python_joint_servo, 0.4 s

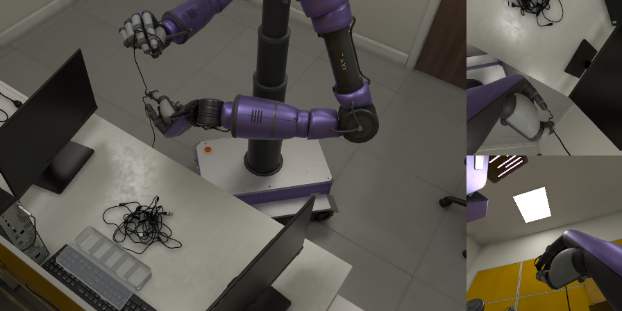R joints 4 3 -38 88 -31 52 79, 491 205 1233, -3 100 9, 40 -7 91, 1, tips 27 66 217, 41 94 220, 11 93 218, -18 74 98, -39 73 89. L joints -24 26 -7 119 59 -49 122, 524 209 997, 52 -85 0, -10 -6 99, 23, tips 27 -47 217, 27 -116 219, 10 -76 130, -17 -71 116, -37 -68 104. Torso joints 765. Camera 471 1529 2286, -12 -62 -78, -98 17 2
right.servo_j([0.071, 0.058, -0.669, 1.540, -0.543, 0.903, 1.371])
right.gripper.move(0.001)
right.move_thumb(0.027, 0.066, 0.217)
right.move_index(0.041, 0.094, 0.220)
right.move_middle(0.011, 0.093, 0.218)
right.move_ring(-0.018, 0.074, 0.098)
right.move_little(-0.039, 0.073, 0.089)
left.servo_j([-0.416, 0.462, -0.119, 2.085, 1.023, -0.853, 2.122])
left.gripper.move(0.023)
left.move_thumb(0.027, -0.047, 0.217)
left.move_index(0.027, -0.116, 0.219)
left.move_middle(0.010, -0.076, 0.130)
left.move_ring(-0.017, -0.071, 0.116)
left.move_little(-0.037, -0.068, 0.104)
torso.move(0.765)

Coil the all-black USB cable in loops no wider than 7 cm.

right.gripper.move(0.000)
right.move_thumb(0.029, 0.093, 0.208)
right.move_index(0.039, 0.080, 0.215)
right.move_middle(0.010, 0.084, 0.213)
right.move_ring(-0.018, 0.075, 0.098)
right.move_little(-0.038, 0.073, 0.089)
left.servo_j([-0.493, 0.517, -0.088, 2.063, 1.171, -0.707, 1.867])
left.move_index(0.028, -0.116, 0.219)
left.move_middle(0.011, -0.076, 0.130)
left.move_ring(-0.017, -0.070, 0.115)
